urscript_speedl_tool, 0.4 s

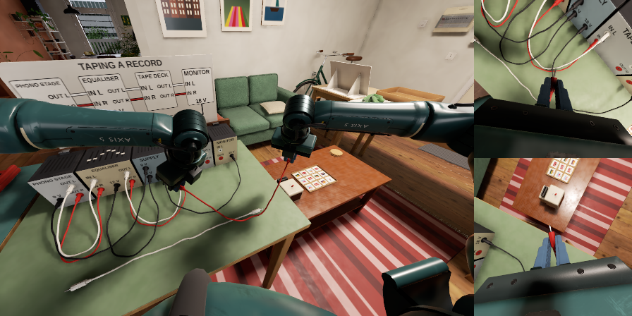R 176 328 418, 19 91 37, 88 1 -47, 11. L -163 329 300, -37 91 20, 51 2 86, 11. Base. Camera 479, 0 62 79, 100 0 0

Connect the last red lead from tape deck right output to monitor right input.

speedl(in_tool([0.005, -0.065, 0.006, 0.31, 0.01, -0.67]), a=5) # right
rq_move(254) # right
speedl(in_tool([-0.015, 0.142, 0.024, -0.30, 0.00, 0.61]), a=5) # left
rq_move(255) # left
set_base([0.000, 0.000, 0.000])
